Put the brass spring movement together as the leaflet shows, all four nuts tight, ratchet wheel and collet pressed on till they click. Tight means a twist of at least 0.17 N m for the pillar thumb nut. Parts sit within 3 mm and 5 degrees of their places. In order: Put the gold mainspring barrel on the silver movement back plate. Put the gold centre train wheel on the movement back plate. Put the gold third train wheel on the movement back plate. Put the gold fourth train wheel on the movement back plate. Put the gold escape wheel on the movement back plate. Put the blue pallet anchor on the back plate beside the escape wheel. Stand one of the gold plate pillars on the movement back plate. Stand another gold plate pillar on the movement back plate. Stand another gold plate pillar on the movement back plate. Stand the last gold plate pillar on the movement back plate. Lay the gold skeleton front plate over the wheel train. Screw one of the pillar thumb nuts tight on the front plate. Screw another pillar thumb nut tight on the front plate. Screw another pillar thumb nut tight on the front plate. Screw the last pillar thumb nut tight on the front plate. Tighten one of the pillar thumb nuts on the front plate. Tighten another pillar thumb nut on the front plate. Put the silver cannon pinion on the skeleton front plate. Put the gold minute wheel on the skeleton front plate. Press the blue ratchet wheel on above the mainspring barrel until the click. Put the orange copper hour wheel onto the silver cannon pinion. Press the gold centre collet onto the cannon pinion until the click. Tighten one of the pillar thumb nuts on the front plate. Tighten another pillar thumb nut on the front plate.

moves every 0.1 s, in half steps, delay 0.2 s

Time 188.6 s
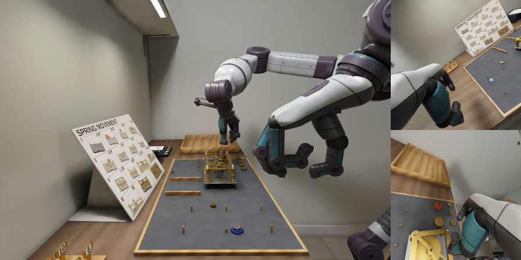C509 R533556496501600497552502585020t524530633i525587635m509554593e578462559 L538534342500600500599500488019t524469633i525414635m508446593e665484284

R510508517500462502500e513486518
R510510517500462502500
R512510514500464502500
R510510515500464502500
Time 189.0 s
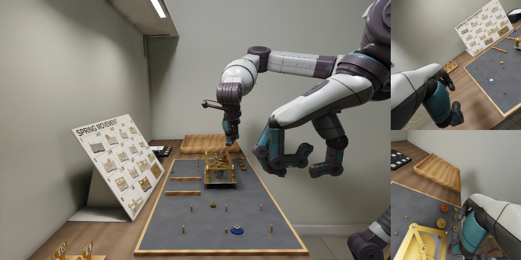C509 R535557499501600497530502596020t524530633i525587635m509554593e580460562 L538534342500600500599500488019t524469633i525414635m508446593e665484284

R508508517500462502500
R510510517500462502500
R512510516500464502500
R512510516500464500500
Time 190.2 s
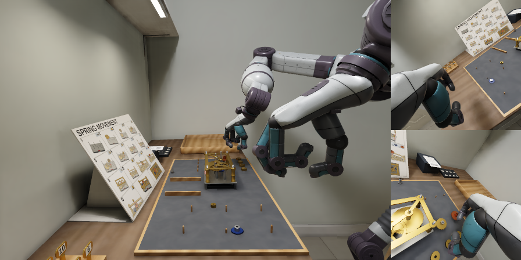C509 R542564510500600499445501583020t524530633i525587635m509554593e595459585 L538534342500600500599500488019t524469633i525414635m508446593e665484284

R512512516498464500500e547542560
R510512517498464502500e549542558
R510510517498462502500e552526553
R510510517498462502500e556530553 Le498506500
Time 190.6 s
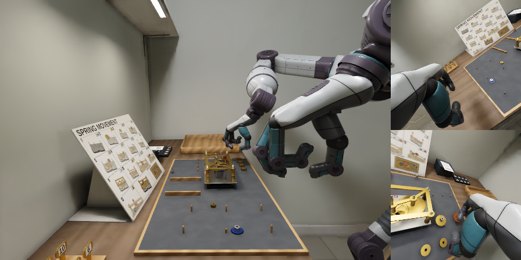C509 R544567514501600500424501565020t524530633i525587635m509554593e604466595 L538534342500600500599500488019t524469633i525414635m508446593e665484284

R510512517498464500500e558540556
R508508517498464500500e559528548
R511510519498462500500
R512516516500464500500e558528542 Le500500500
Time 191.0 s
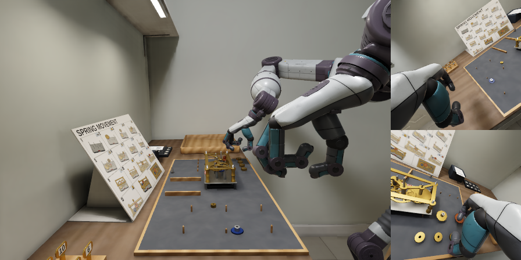C509 R546569517501600500409501541020t524530633i525587635m509554593e615471606 L538534342500600500599500488019t524469633i525414635m508446593e665484284

R510528515498468502500e554542537
R508544513498472502500e540540527
R503546510498484500500
R501538504
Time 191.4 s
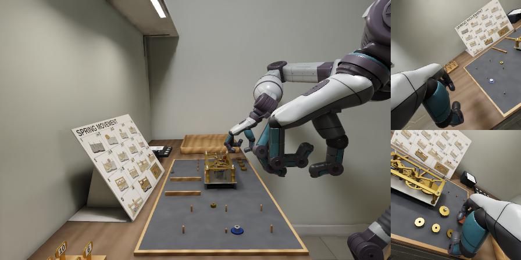C509 R548572520500600501402500518020t524530633i525587635m509554593e624476612 L538534342500600500599500488019t524469633i525414635m508446593e665484284

R498520500
R500508500
hold
hold
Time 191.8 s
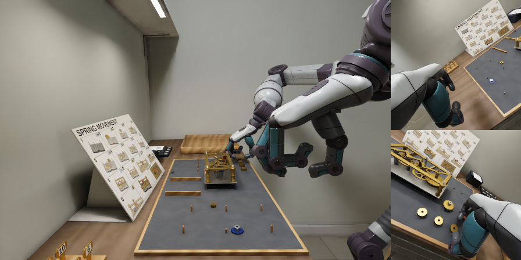C509 R548580521500600500401500511020t524530633i525587635m509554593e626481613 L537534342500600500599500488019t524469633i525414635m508446593e665484284

hold
hold
hold
hold
hold
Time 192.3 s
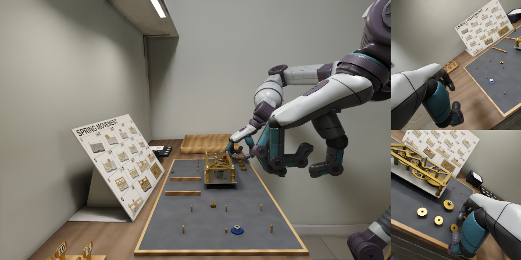C509 R548580521500600500401500511020t524530633i525587635m509554593e626481613 L538534342500600500599500488019t524469633i525414635m508446593e665484284

R500506500
R498514502500498500500
R498516502
R500514500e500514500
R500514500e502520502
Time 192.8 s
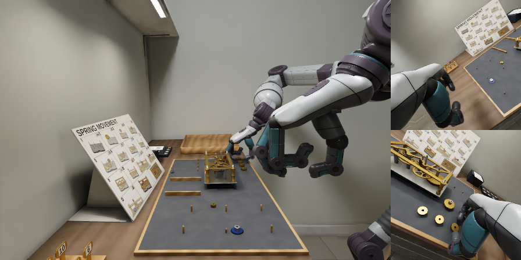C509 R548582521500600500401500510020t524530633i525587635m509554593e626482613 L538534342500600500599500488019t524469633i525414635m508446593e665484284

R500516502e502524500
R500512500e502516502
R500506500
hold
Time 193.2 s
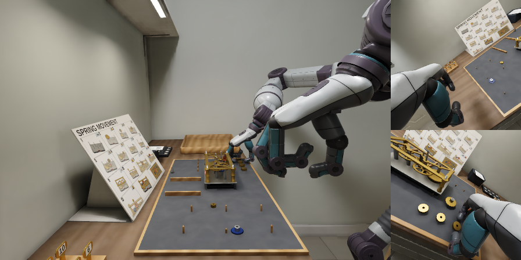C509 R548585521500600500401500510020t524530633i525586635m509554593e626485613 L538534342500600500599500488019t524469633i525414635m508446593e665484284

Ri500501501
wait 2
Rt500503500i500497501
R500502500t500505500i500496501
Ri500495500
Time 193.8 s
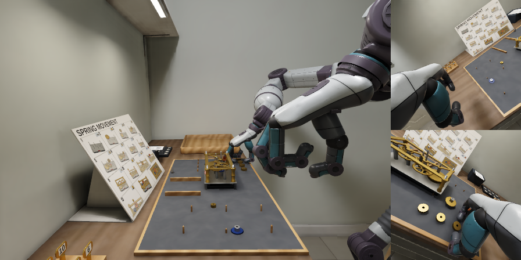C509 R548585521500600500401500510020t524530633i525586635m509554593e626486614 L538534342500600500599500488019t524469633i525414635m508446593e665484284

Rt500503500i501495500
Rt500502500i501495500
Ri501495500
Rt500502500i500495500
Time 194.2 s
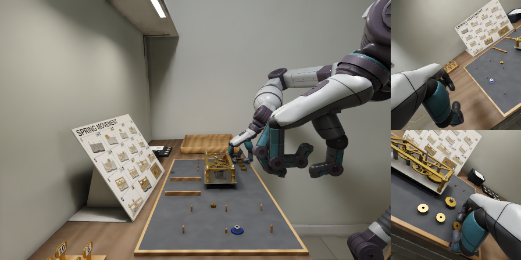C509 R548585521500600500401500510012t524535633i526581635m509554593e626486614 L538534342500600500599500488019t524469633i525414635m508446593e665484284

Rt500503500i500499500
Rt500500499i500499500
Rt500502499i500497499m500500497
Rt501504498i501494498m500499496
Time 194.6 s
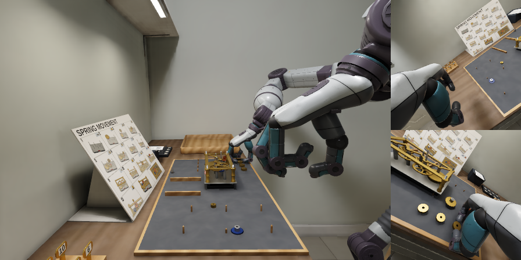C509 R548585521500600500401500510010t524536634i526579635m509554593e626486614 L538534342500600500599500488019t524469633i525414635m508446593e665484284

Rt501505498
Rt501506498i501493498m500500496
R500498500t500504499i500496499m500500496
R500488498t500503499m500500496
